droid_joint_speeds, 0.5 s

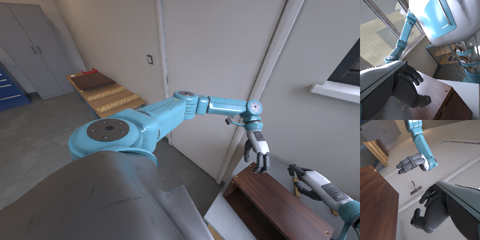R joints 64 25 -80 79 112 -16 -64, 549 51 1040, 37 48 -80, 14 82 56, 8, tips 18 31 106, 18 64 108, 7 44 74. L joints 77 38 -83 67 133 -82 -89, 458 161 1051, -17 -22 -96, 35 90 -27, 40, tips 15 -19 125, 21 -74 125, 4 -75 125. Torso joints 419. Base. Head 60 39. Camera 79 74 1488, 39 68 -62, 87 -50 0

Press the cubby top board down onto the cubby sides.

[0.00, -0.01, 0.01, -0.01, 0.00, -0.01, -0.01, 0.92, 0.000, 0.000, 0.000, 0.000, 0.000, 0.000, 0.000, 0.000, 0.000, 0.00, -0.01, 0.00, -0.02, 0.00, -0.01, -0.01, 0.58, 0.000, 0.000, 0.000, 0.000, 0.000, 0.000, 0.000, 0.000, 0.000, 0.000, 0.006, -0.006, 0.046, 0.00, 0.00]
